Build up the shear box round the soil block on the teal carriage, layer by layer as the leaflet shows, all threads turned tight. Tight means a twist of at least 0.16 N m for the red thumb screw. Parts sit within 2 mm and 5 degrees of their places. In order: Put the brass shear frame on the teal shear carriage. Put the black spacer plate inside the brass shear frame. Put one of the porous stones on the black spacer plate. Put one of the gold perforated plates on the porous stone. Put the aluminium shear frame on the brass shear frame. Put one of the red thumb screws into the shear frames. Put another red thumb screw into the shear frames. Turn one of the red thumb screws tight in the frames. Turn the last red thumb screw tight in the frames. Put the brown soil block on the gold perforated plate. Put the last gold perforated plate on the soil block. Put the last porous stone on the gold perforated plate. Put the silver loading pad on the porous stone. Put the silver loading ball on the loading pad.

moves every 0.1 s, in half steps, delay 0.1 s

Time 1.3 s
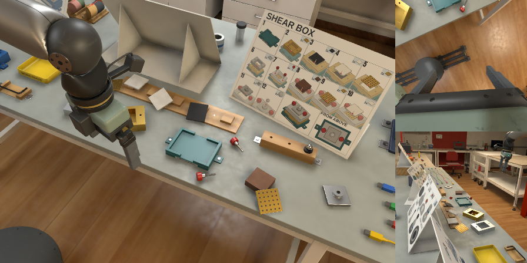C546 R471631364512599505574494433110e379554384

hold
B500497500
B500489500
B500479500
B501468500
B501459500
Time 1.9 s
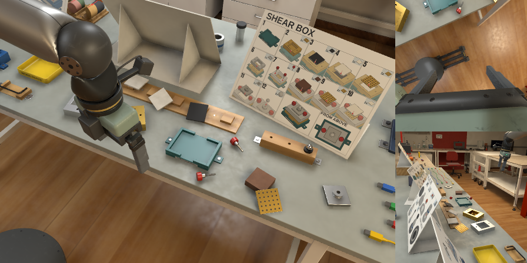C546 R477631361512599505574494433110e383554382

B500451500
B501445500
B501440500
B500437500
B501435500
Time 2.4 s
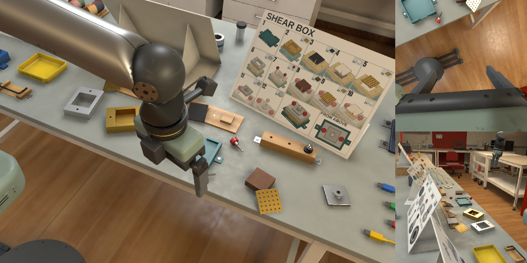C546 R508631347512599505574494433110e415554367

B501435500
B501437500
B501440500
B500446500
B501453500
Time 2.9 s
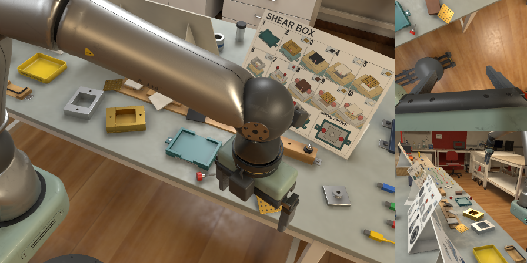C546 R539631332512599505574495433110e447554352

B501461500
B500469500
B500479500
B500490500
hold
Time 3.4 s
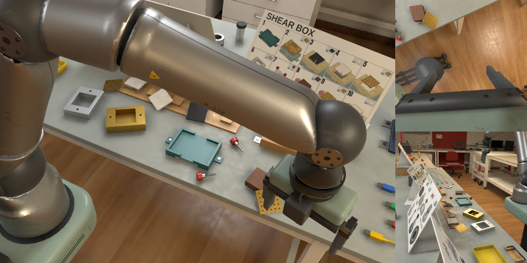C546 R553631326512599505574495433110e460554346

hold
hold
hold
R499498502500498500494
R495490511497490501500
R488484523493478503500
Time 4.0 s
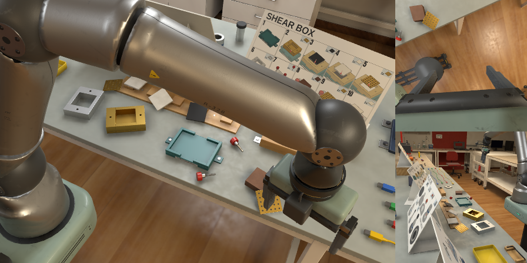C546 R552631326512599505574494433104e460554346

R479492541487458506500
R470506555483442508500
R466516566482434510500
R464520565482432510500
R464522565482430510500
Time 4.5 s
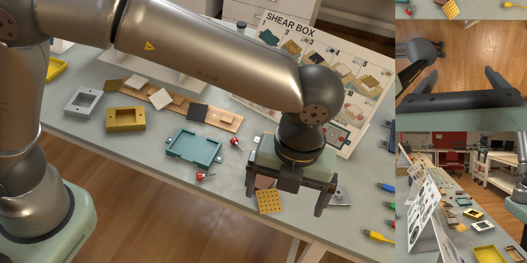C546 R545631340505600495598494479104e454551353

R462522564482430510500
R462524564484430511500
R462524564484432511500
R461524563482432510500
R462522561482432510500
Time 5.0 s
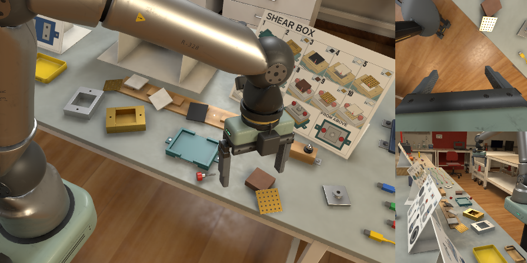C546 R535637356504598482592504540104e449549358

R463524559483430513500
R463524559483432513500
R460524560481432512500
R460524560481432512500
R463524559481432512500
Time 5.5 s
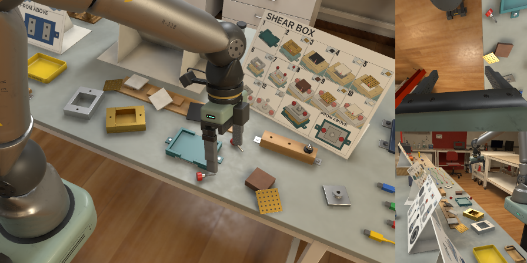C546 R524644373511594468546524586104e443547363

R461524558481432512500
R461524558481432512500e496500507
R461524558481432512500
R459524557480434513500
R458524559478432512500
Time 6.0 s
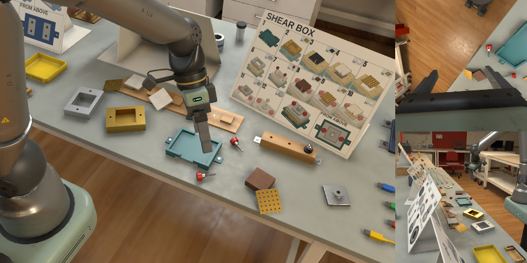C546 R514651389524589462481543588104e441547366

R459524557476432511500
R459524557476434511500
R459524557476434511500
R458524556476434511500
R456524555478434510500
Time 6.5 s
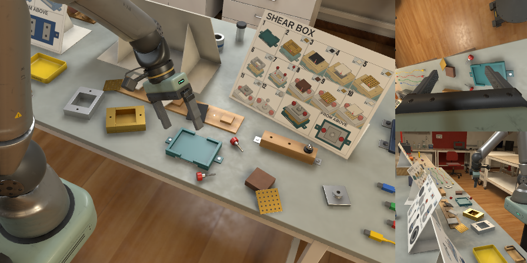C546 R502658406540584463429554545104e443548370

R457524553476434508500e522508518
R456524555474434507500
R456526555474434507500
R454526554474434507500
R454526551472434506500
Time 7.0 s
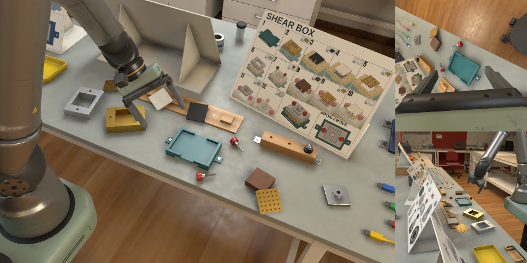C546 R489665421554580473416550479104e449550377

R454526551471436505500
R451528552471436505500e532522544
R451528552472434504500e529524544
R450528549471434501500e523526545
R450530546471436501500e520528548
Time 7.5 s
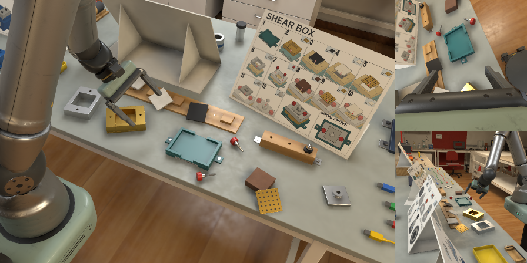C546 R476672435563577489447532421104e456556389

R451532547471436501500e516528550
R453532544471438501500e512528548
R455530538474444500500e512528545
R466528528482458498500
R478524517488472500500
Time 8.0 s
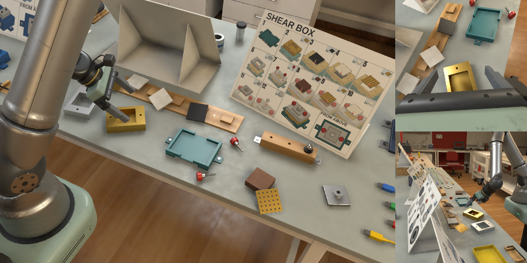C546 R462681448564577506503505400104e460564402

R490514508
R498504503500496500500
R500500500
hold
R500502500500502500500
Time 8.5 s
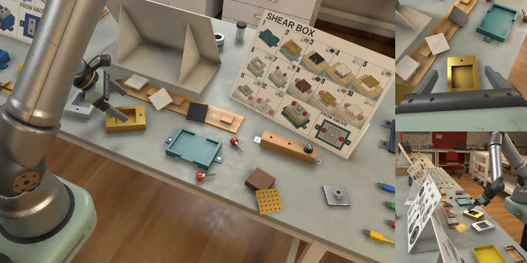C546 R459684450563577511517500401104e461566406

R502516501
R503532499
R503540499
R501540498
R501534498
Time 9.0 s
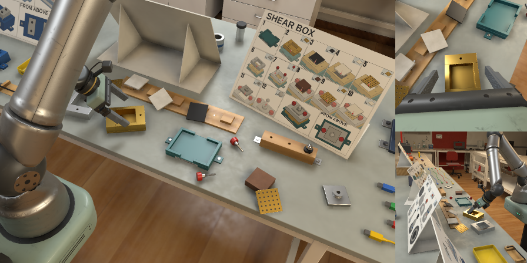C546 R460690450563577510516500401104e463571411

R500526500
R500514500
hold
hold
hold
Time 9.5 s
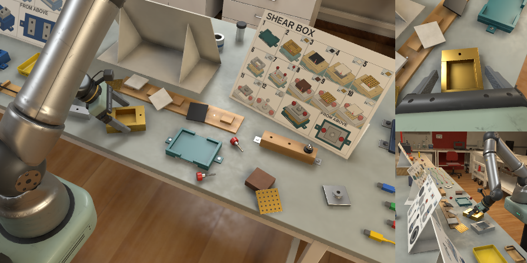C546 R460696450563577510516500401104e465576416

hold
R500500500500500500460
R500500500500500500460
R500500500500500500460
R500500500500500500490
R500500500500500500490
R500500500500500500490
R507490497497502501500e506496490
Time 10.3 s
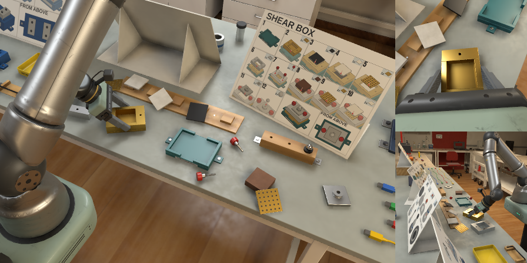C546 R460696450563577510516500401084e465576416

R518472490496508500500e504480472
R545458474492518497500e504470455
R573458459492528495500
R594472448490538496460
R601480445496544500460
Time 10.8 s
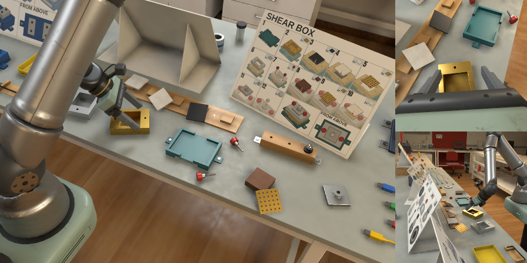C546 R472688443565576494499494400087e467570407

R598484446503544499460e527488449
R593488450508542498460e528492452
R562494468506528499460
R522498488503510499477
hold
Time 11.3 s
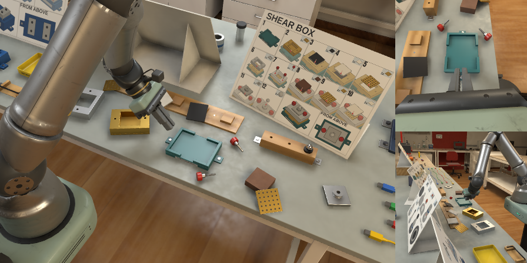C546 R494685431560576475465496406000e473567395

hold
R491488506500496500540
R478476512497490501540
R452482524498480499540
R432496537498470499540
